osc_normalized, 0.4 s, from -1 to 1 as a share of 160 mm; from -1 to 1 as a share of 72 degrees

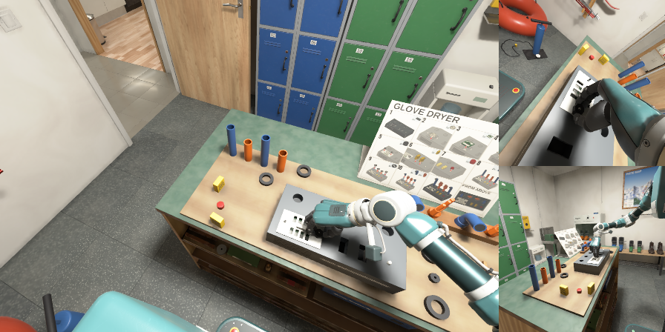R 431 -59 103, 0 -2 -100, 0 100 -2, 18, tips 15 31 124, 24 64 126, 6 63 125, -9 40 61, -21 39 55. Base. Camera 123 26 731, 56 25 -79, 40 -92 0

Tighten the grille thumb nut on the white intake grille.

[-0.009, 0.007, -0.006, -0.004, -0.004, -0.666, 0.94, 0.000, 0.000, 0.000, 0.000, 0.000, 0.000, 0.000, 0.000, 0.000, 0.001, 0.000, -0.011, -0.003, 0.002, -0.014, 0.000, 0.000, 0.000]
